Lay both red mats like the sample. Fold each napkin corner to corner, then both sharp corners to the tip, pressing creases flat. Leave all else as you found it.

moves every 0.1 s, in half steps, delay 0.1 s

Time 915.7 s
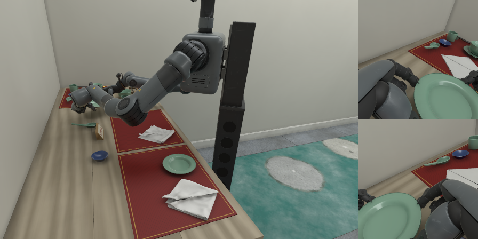C525 R393618556470568433413509548029t516515624i526577625m506544573r487540565e515599594 L381620530529569567594491468032t516487623i527421624m506456574r487459565e462578434

R550498497500530500500 L522498520500532500500
R546498497501528502500e553518462 L520500521500530500500
R539500498500526500500e542512481 L519500520500526500500
R526500498500518500500e526506494 L514498513500518500500
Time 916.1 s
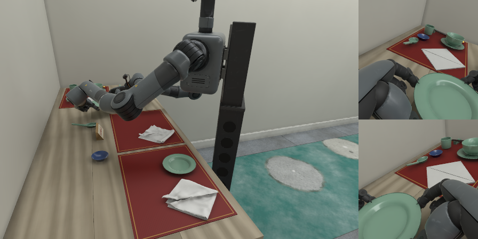C525 R402618557455567441426509566029t516515624i526577625m506544573r487540565e528604585 L385619534543568559585492448032t516487623i527421624m506456574r487459566e457575438

R512500496e511502499
Re501500502
hold
hold
B497500500
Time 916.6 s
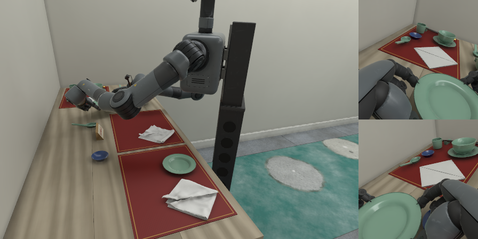C525 R405618557452567444429509570029t516515624i526577625m506544573r487540565e532605584 L387619535546568557582492443033t516487623i527420624m506456574r487459566e455575440

B489500500
B477500500
L507496501498500501500 B466500499
B455500499
